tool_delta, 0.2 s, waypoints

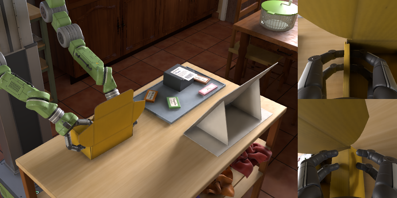R -208 993 1080, 73 67 -15, -61 54 -58, 39, tips 18 -27 131, 18 28 131, -18 28 131, -18 -28 130. L -61 1041 1216, 43 79 -44, -73 1 -68, 5, tips 20 10 128, 18 -11 132, -18 -11 131, -18 10 130. Base. Camera 1068, 1 59 81, 100 -3 0

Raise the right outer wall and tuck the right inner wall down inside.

R494503508483500486491t500503499i500494498m500494498r500506498 L501501500500500499495t499486488i499517492m499520488r499478481 B500500500
